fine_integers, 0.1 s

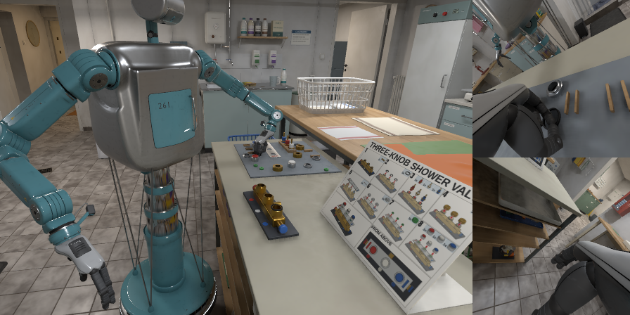R 331 -461 798, 0 0 -100, 100 0 0, 96, tips 15 -12 123, 21 106 124, 4 106 125. L 175 538 808, 0 0 -100, 8 100 0, 0, tips 18 -38 106, 19 -51 108, 7 -44 70. Base. Camera 907 -683 1337, -55 75 -36, 81 59 1
33075,-46070,79803,22216,22207,-9,9600,1501,-1200,12308,2122,10562,12426,403,10631,12533,17462,53775,80773,-1316,-31351,62,0,1761,-3779,10638,1915,-5109,10808,672,-4410,7016,0,0,0

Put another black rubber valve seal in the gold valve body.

33071,-46074,79810,22215,22207,-8,9600,1500,-1198,12309,2123,10560,12426,403,10630,12534,17877,53432,82973,-1317,-31355,62,0,1840,-4118,10457,1995,-4709,10552,667,-4405,6874,-8,-2,1
